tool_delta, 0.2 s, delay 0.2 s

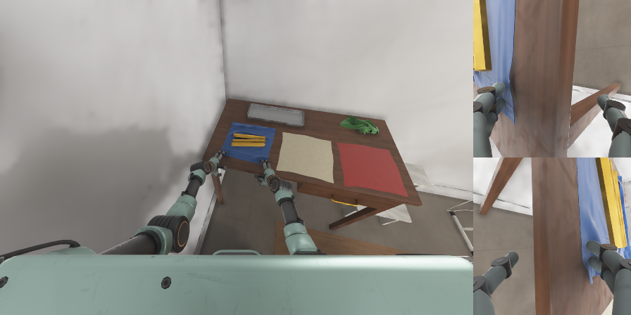R 138 783 454, -23 65 72, 16 -71 69, 92, tips 0 -54 146, 12 53 147, -12 57 146. L -89 791 510, 32 73 60, -17 67 -72, 123, tips 0 70 145, 12 -69 147, -12 -71 146. Base. Head 0 55. Camera 1558, 0 82 57, 100 0 0

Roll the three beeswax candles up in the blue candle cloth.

R500497502501500500485t500500500i500500500m500490502 L500502503500500500498t500500500i500500500m500504501 E500500
